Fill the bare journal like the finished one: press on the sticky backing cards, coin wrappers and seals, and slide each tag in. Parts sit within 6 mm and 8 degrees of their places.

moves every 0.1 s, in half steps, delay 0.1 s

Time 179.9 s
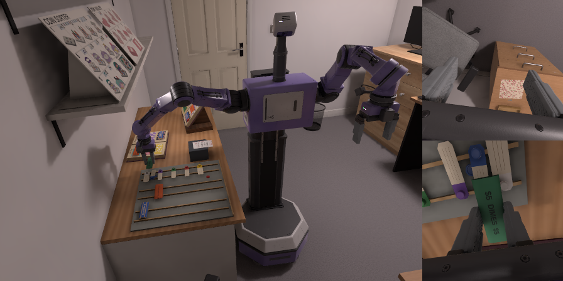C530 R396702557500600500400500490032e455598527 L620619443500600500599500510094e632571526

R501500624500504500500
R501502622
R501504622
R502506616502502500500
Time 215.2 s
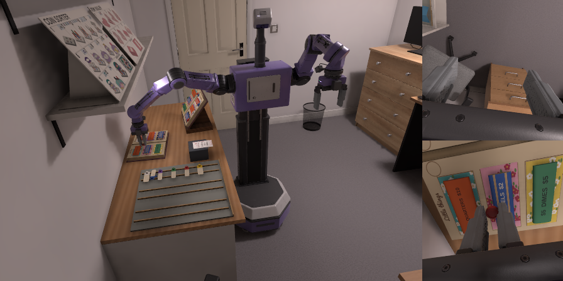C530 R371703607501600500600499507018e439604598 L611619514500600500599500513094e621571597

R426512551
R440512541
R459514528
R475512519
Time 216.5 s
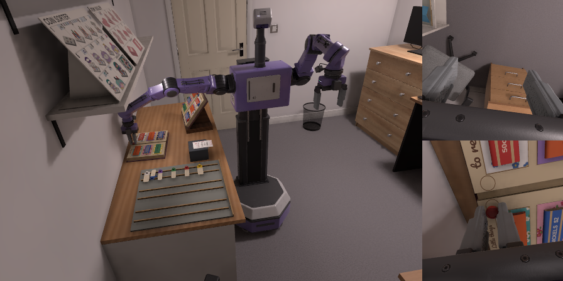C530 R356708618500600500600500506018e431617610 L611619514500600500599500513094e621571597

R500518500
R500514500
R500510500
R500508500
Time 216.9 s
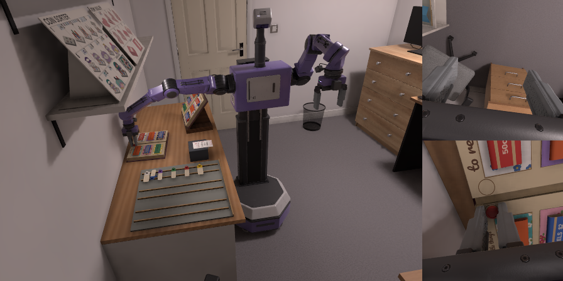C530 R356712618500600500600500506018e430619611 L611619514500600500599500513094e621571597

hold
hold
hold
R498502500
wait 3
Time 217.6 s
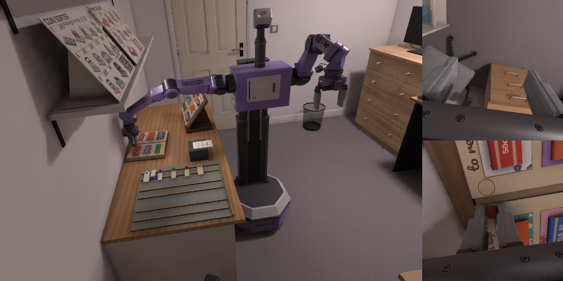C530 R356712618500600500600500506018e430619611 L612619514500600500599500513094e621571597

R500500500
hold
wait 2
R500500500500500500506
hold
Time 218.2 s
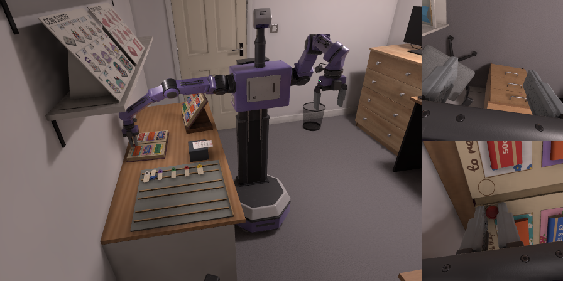C530 R356712618500600500600500506018e430619611 L611619514500600500599500513094e621571597

hold
R500492500
R500480500498500502515
R507466488
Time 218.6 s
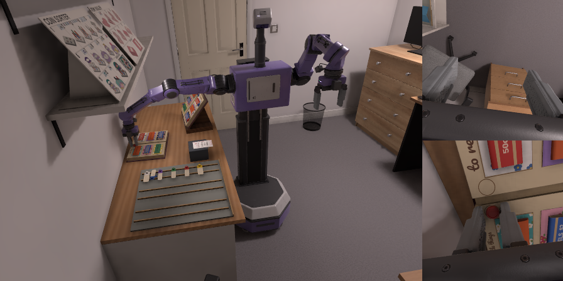C530 R356711618500600500600500506037e430618611 L611619514500600500599500513094e621571597

R519456469
R533456438
R548466414
R557480393
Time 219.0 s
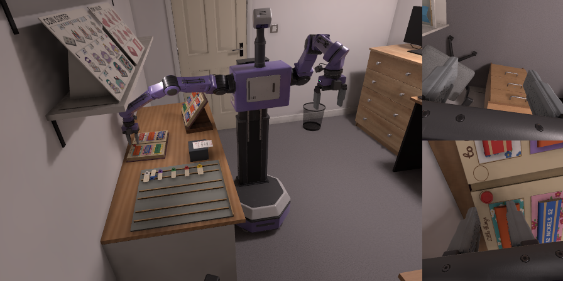C530 R360704611499600499600501506039e435609602 L611619514500600500599500513094e621571597

R561492389502500498500
R561496387
R561498387e545482440
R561498387
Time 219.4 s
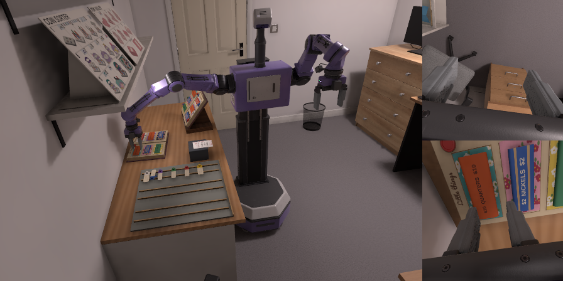C530 R371702591500600500600500506039e443603591 L611619514500600500599500513094e621571597

R561500387
R561500387
R561500387
R559500387e546504454
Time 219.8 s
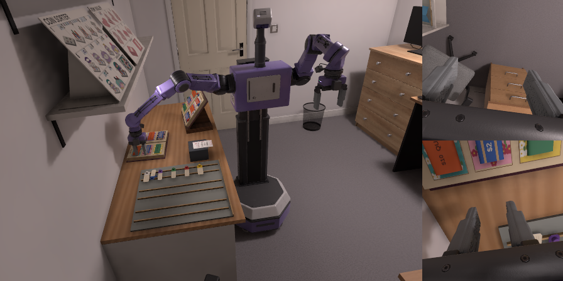C530 R382702570500600500600500506039e452601582 L611619514500600500599500513094e621571597

R559500387498502500500e546508456
R557500391e542512460
R556500399
R548500412
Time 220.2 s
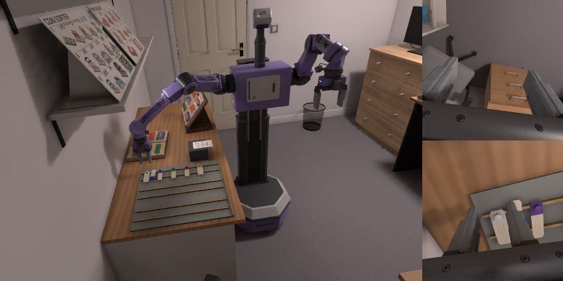C530 R392702550500600500600500505039e460603574 L611619514500600500599500513094e621571597

R539502428
R528502445
R520504461
R513502477
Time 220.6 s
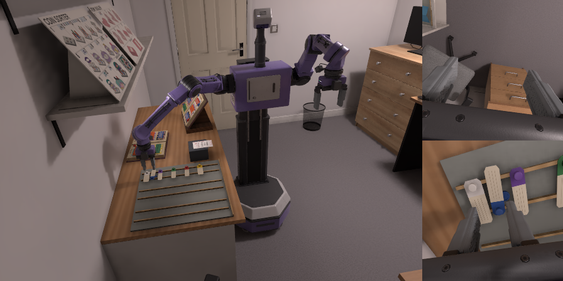C530 R399703537500600500600500505039e463605571 L611619514500600500599500513094e621571597

hold
R502500498
hold
R500500500
R500500500500500500486
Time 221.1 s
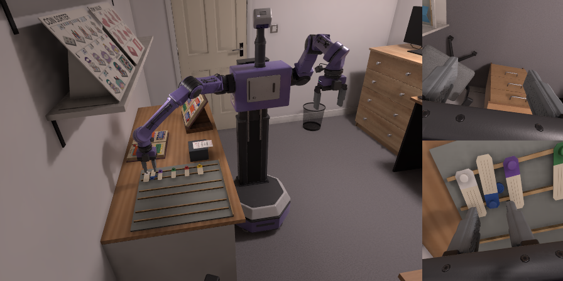C530 R401703535500600499600500505039e464606571 L611619514500600500599500513094e621571597

R500510492
R499530482
R499544480
R499546486
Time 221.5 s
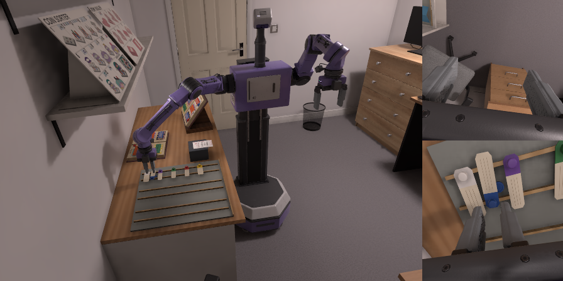C530 R401706533500600500600500505025e462610570 L612619514500600500599500513094e621571597

R500536494
R500526500500500500500
R500514502
R500508500
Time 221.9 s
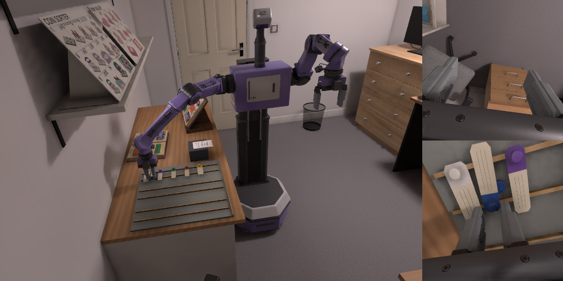C530 R400713532500600500600500505025e461615570 L611619514500600500599500513094e621571597

hold
R500502500
R500500500500500500485
hold
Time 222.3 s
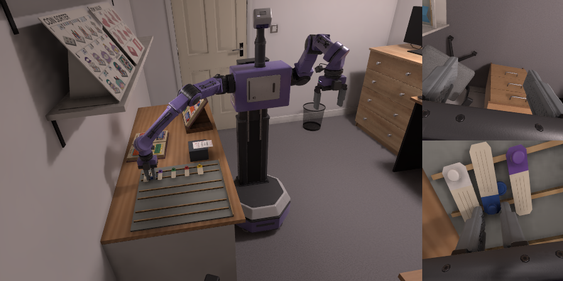C530 R400714532500600500600500505025e461615570 L611619514500600500599500513094e621571597

hold
hold
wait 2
R502488502
R502476502e508486496
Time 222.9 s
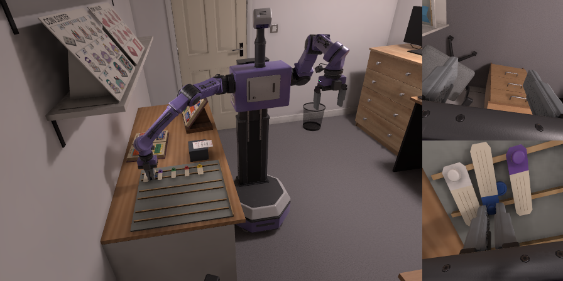C530 R400713532500600500600500505012e461615570 L611619514500600500599500513094e621571597

R508460502
R518450503
R544450504500498500500
R566460509500496500500
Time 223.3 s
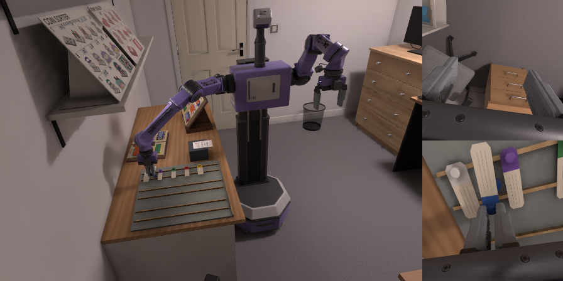C530 R404705532500600500600500505012e465607569 L611619514500600500599500513094e621571597

R579478511
R577498513502496500500
R562516509e544482490
R546526508e532498489
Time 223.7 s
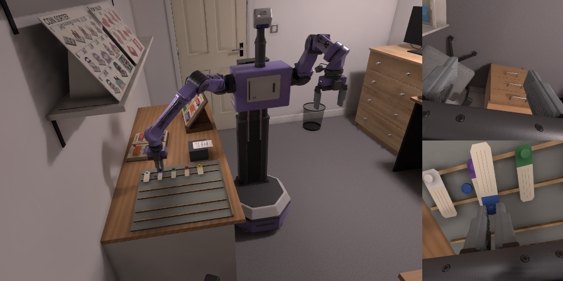C530 R417704534499600500600501508012e475598568 L612619514500600500599500513094e621571597

R528526505500498498500
R516522503
hold
R502506500500500500500
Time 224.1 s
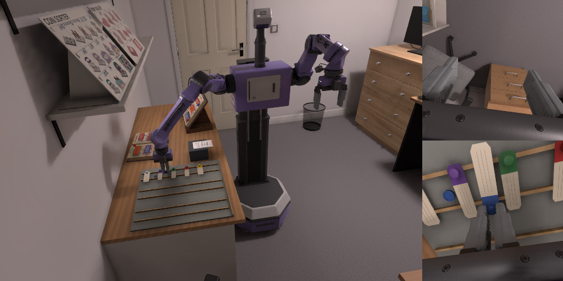C530 R421708535500600500600500509012e477599567 L611619514500600500599500513094e621571597

hold
hold
hold
R500512500
R500524502
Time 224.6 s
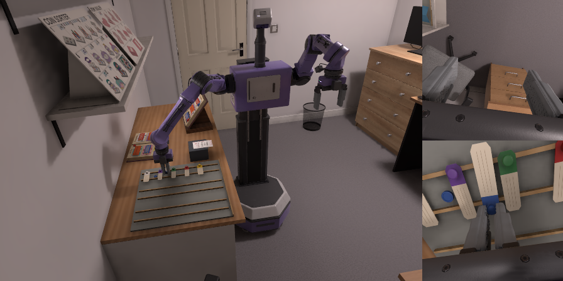C530 R421708534500600500600500509012e477599567 L611619514500600500599500513094e621571597

R500528502
R500522500
R500514500
R500508500
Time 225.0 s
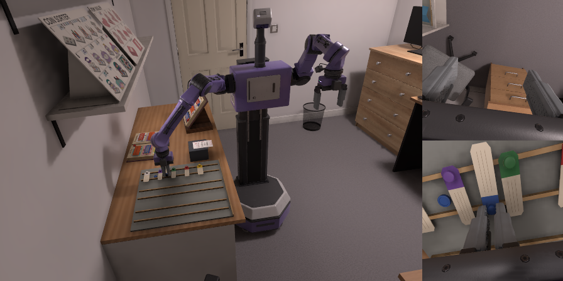C530 R421713534500600500600500509012e476602566 L611619514500600500599500513094e621571597

hold
R500502500
hold
hold
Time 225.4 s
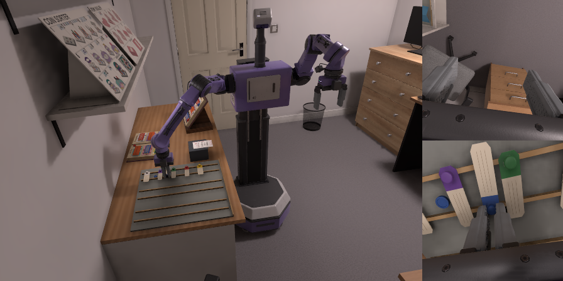C530 R421713534500600500600500509012e475603566 L611619514500600500599500513094e621571597

hold
R500498500500500500508
hold
hold
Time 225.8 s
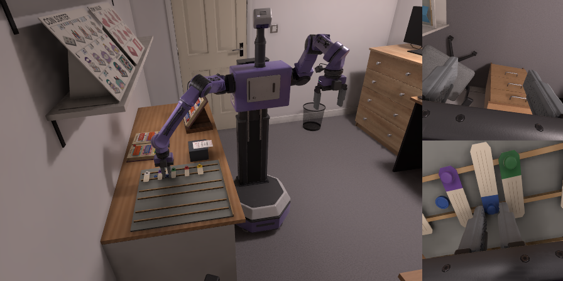C530 R421713534500600500600500509020e475603566 L611619514500600500599500513094e621571597

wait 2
R502492502
R502484502
R500480500
R498480500500500500514
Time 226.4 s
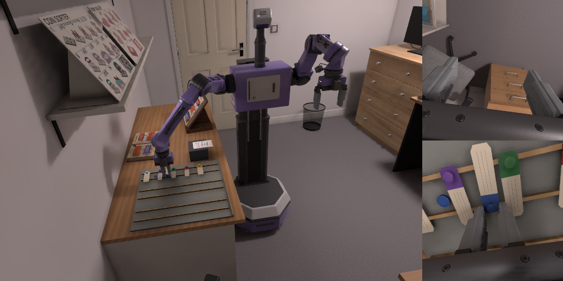C530 R421711535500600500600500508020e476601566 L611619514500600500599500513094e621571597

R486466503
R470452509
R445454516500498500500
R427470519500496500500e461508514
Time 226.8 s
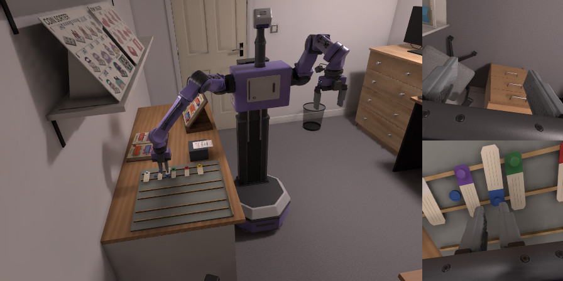C530 R416704536500600500600500509034e474598569 L612619514500600500599500513094e621571597

R425492521
R435508517
R454516512500498500500
R472516507
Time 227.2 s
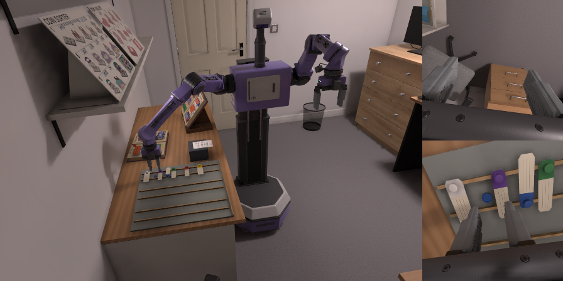C530 R404704539501600500599499511034e466602571 L611619514500600500599500513094e621571597

R488510503
hold
R500502500
hold
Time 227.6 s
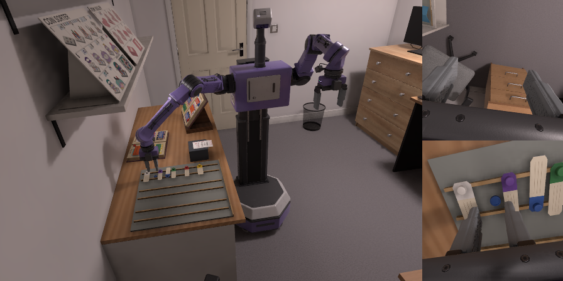C530 R402705539500600500599500511034e464604571 L611619514500600500599500513094e621571597

hold
R500510500500500500484
R498520498
R496528498
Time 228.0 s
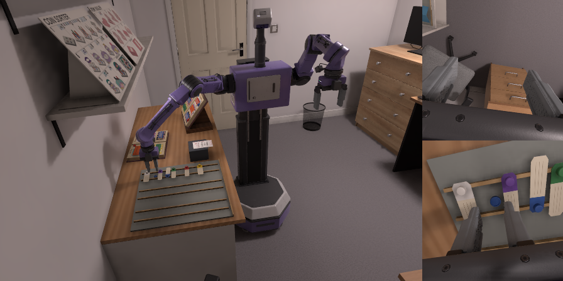C530 R402707539500600500599500511018e464605571 L611619514500600500599500513094e621571597

R496530498
R498528500
R500526502
R500520500
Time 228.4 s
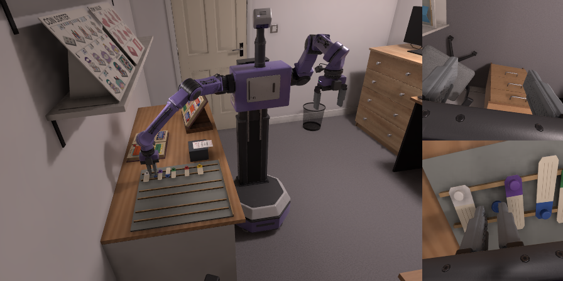C530 R402713539500600500599500511018e462609571 L611619514500600500599500513094e621571597

R500514500
R500510500
R502506500500500500507
R506502500
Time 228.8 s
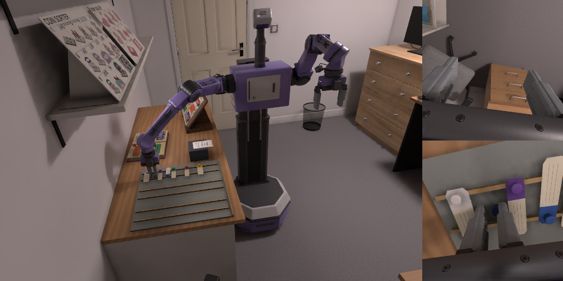C530 R402715539500600500599500511019e462610570 L611619514500600500599500513094e621571597

R510500502
R512498501
R510498502
R506502500
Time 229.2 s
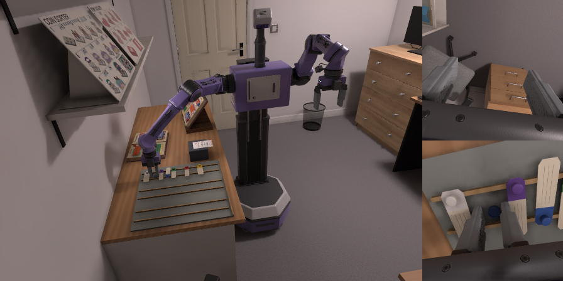C530 R404715539500600500599500511025e463609570 L611619514500600500599500513094e621571597

R502506500
R500508500
hold
hold
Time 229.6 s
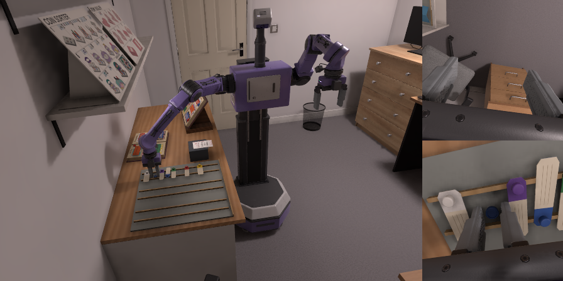C530 R404716539500600500599500511025e463610570 L611619514500600500599500513094e621571597

hold
R500500502500500500490
hold
R500500500
hold
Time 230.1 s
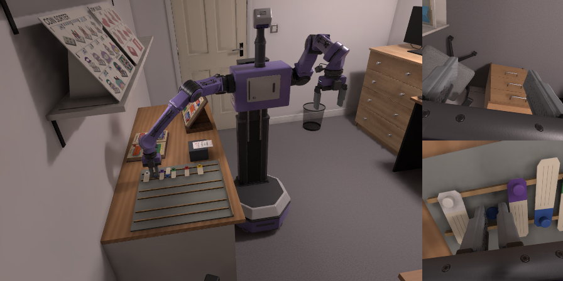C530 R404716539500600500599500511018e463610570 L611619514500600500599500513094e621571597

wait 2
R500486500
R500470502
R495450514e512464503
R485440531
